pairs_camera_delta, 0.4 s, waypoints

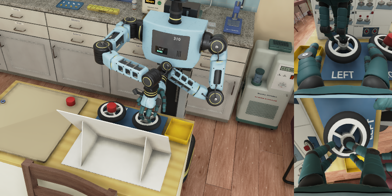R 9 84 1457, -5 77 64, 49 -54 68, 25, tips 18 -25 131, 19 15 127, -19 25 131, -19 -25 131. L 23 33 1523, -31 84 -44, -95 -23 22, 112, tips 19 66 131, 19 -66 131, -19 -66 131, -19 66 131. Base. Camera 1112, 4 -76 -64

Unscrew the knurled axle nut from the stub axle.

R: position x=-14 y=+7 z=+2 rotation rx=-2.6 ry=+48.1 rz=+39.8 grip=+54 index index_x=+0 index_y=+53 index_z=-1 middle middle_x=+0 middle_y=+0 middle_z=+0 ring ring_x=+0 ring_y=+0 ring_z=+0 | L: position x=-1 y=-2 z=+0 rotation rx=-0.1 ry=+0.0 rz=+0.0 middle middle_x=+0 middle_y=+0 middle_z=+0 ring ring_x=+0 ring_y=+0 ring_z=+0 | base forward=+0 left=+0 turn_left=+0.0
